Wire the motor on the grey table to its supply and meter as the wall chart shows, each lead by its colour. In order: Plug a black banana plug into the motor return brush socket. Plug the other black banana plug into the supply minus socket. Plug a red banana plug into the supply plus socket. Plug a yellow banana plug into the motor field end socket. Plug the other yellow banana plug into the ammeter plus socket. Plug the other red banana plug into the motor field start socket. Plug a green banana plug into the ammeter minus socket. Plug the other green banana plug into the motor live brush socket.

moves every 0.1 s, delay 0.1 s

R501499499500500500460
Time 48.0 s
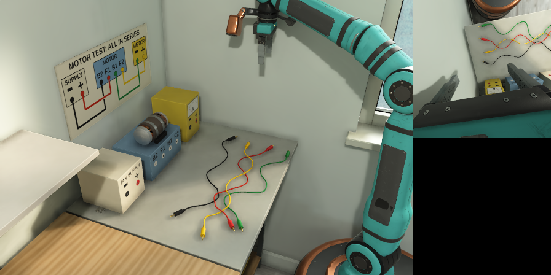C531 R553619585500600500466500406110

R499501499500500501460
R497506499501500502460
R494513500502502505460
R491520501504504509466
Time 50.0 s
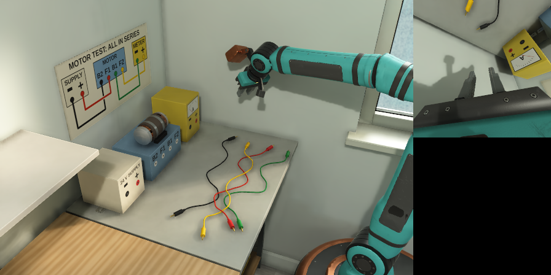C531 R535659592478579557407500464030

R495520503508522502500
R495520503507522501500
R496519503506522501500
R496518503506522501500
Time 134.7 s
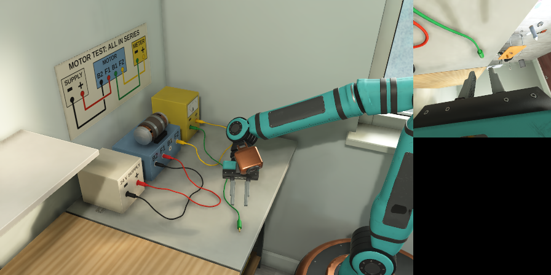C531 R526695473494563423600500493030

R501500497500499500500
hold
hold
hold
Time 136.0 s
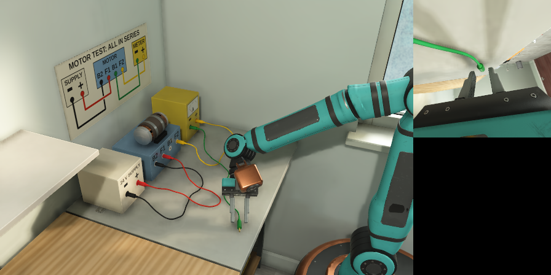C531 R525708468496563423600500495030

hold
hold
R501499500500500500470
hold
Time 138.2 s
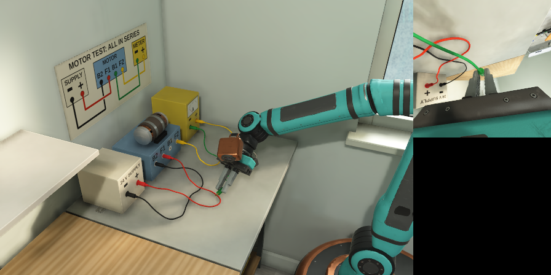C531 R509692492448563442574499433011

R480498536501524501500
R480497536501524501500
R480497537501524501500
R480497537500523500500
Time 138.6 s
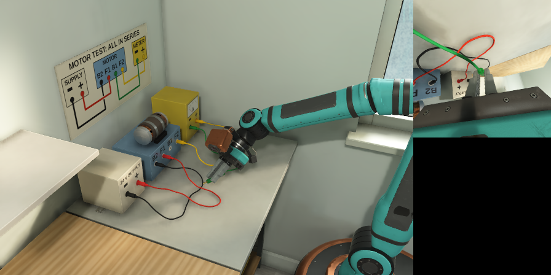C531 R502692505434563460552500415011

R480498537500523500500
R481497537501524500500
R481497537501524501500
R482497537501524501500
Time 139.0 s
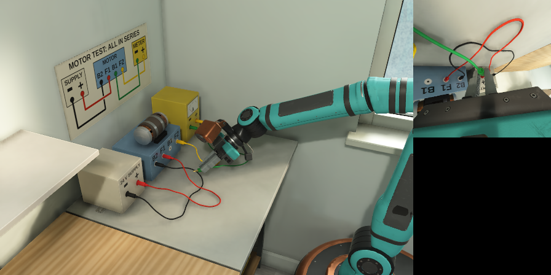C531 R494691518425563480525499403011

R482498537501523500500
R482498537501523500500
R482497538501523500500
R483498537501523500500
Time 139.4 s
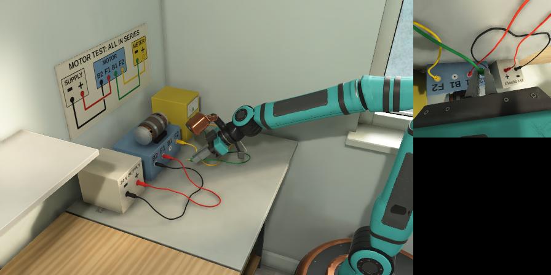C531 R487690532422563503496499400011

R485498533501521500500
R487497528501519500500
R489498525501516501500
R489497523501513501500
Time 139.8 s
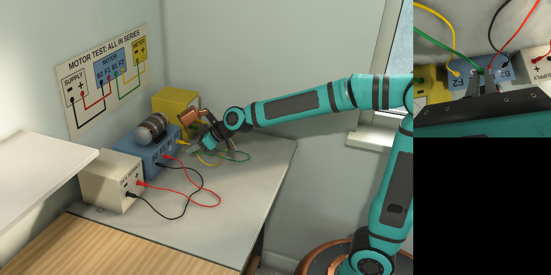C531 R482690544426564522471500404011

R491497519500510501500
R495498512500506500500
R498499506
hold
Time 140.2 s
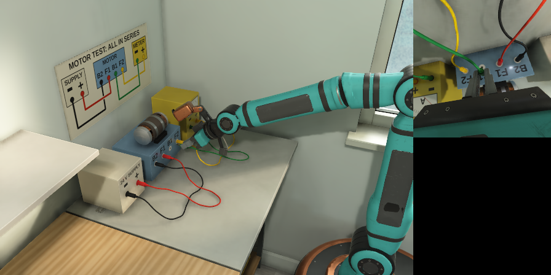C531 R479690550429563531460500408011

hold
hold
R500503500
R498509501
R494515502
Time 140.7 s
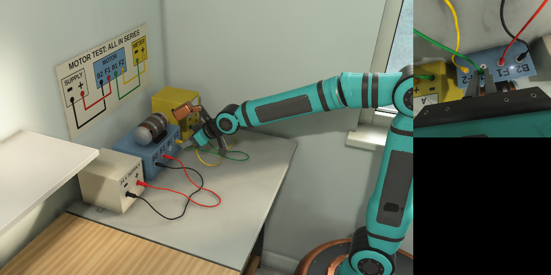C531 R479690551429563531460500408011

R491517504
R490513504
R490506504
R492501504
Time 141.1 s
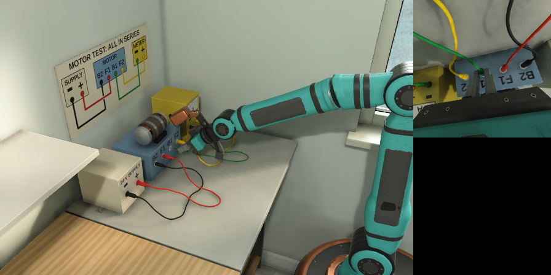C531 R475696552429563531460500408011

R492499504
R492499504
R491499504
R489499504
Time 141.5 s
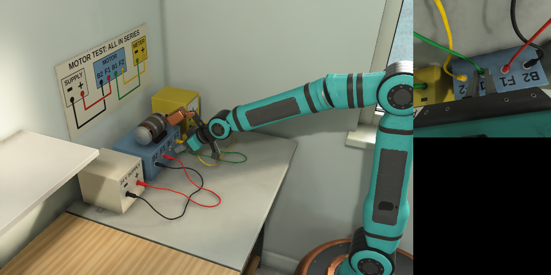C531 R472696553429563531460500408011

R487498505
R485499506
R486499506
R486499506
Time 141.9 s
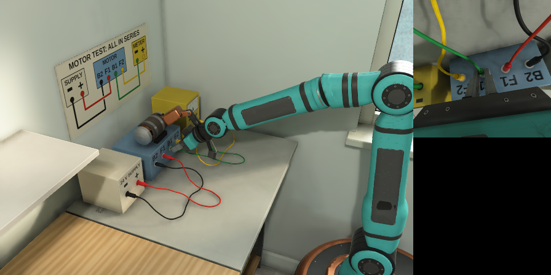C531 R470696554430565530460500408011

hold
hold
R496499502
R501499499
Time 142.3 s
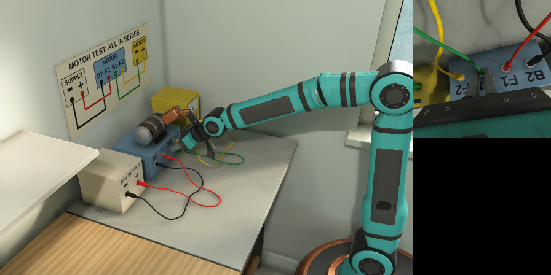C531 R469696555430565530460500408011

R502499499
hold
hold
hold
R501499499500500500519
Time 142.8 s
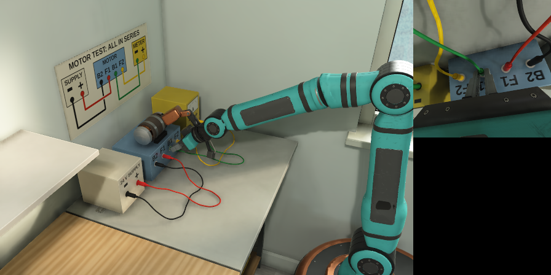C531 R469696555429563531460500408011

hold
hold
R501498500
R502496499
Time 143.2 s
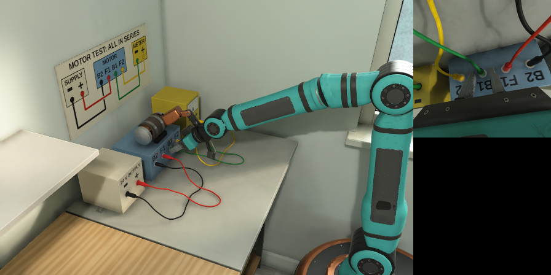C531 R469696555429563531460500408030

R505492498
R510485496
R517476493
R526468489
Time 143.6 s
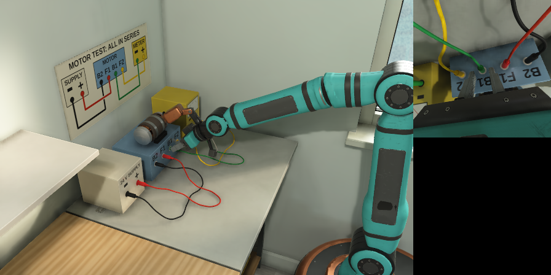C531 R472692553429563531460500408030

R536463484
R542463481
R543466481
R538473483
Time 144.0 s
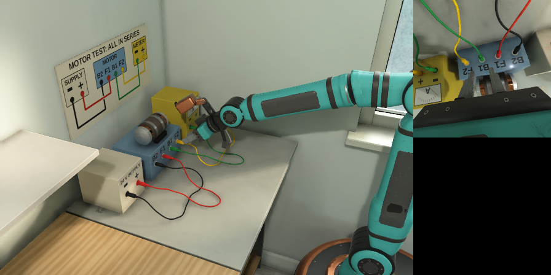C531 R486679547429563531460500408030

R530480487
R520487491
R511493495
hold
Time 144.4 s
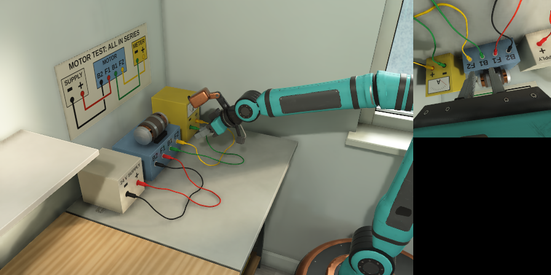C531 R494674544429563531460500408030

R501498500
hold
R501498500
hold
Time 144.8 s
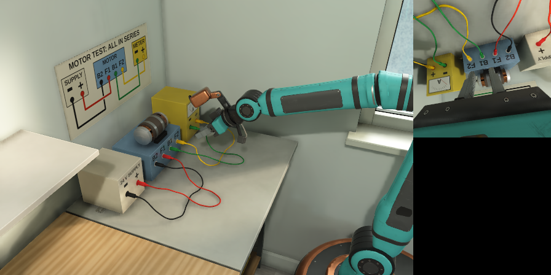C531 R494674544429563531460500408030

hold
hold
hold
hold
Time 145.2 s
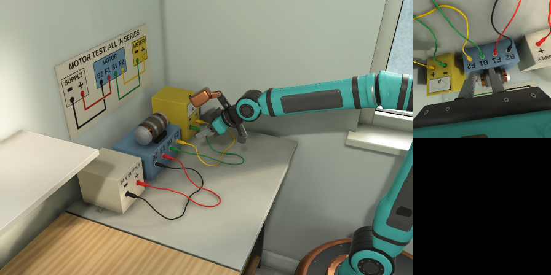C531 R494674544429563531460500408030

hold
hold
hold
hold
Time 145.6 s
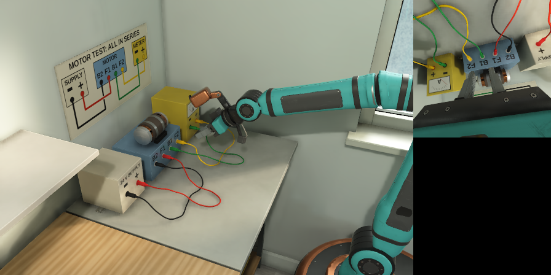C531 R494674544429563531460500408030

done
